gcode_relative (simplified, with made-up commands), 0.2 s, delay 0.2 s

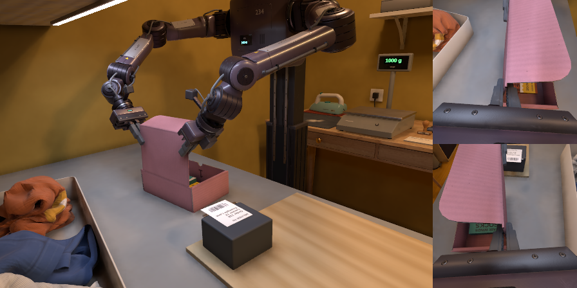R 613 -76 184, -3 72 -70, 100 8 4, 5. L 600 123 184, 7 -71 -70, -100 -5 -4, 5. Base. Camera 1088 758 442, -66 -69 -29, -71 70 -4

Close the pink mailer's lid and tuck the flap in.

T1 G91 G1 X-13.4 Y-1.1 Z-5.0 A0.7 B-7.5 C-0.1 S0.0
T2 G91 G1 X-13.4 Y-1.1 Z-4.5 A0.4 B-7.6 C-0.1 S0.0
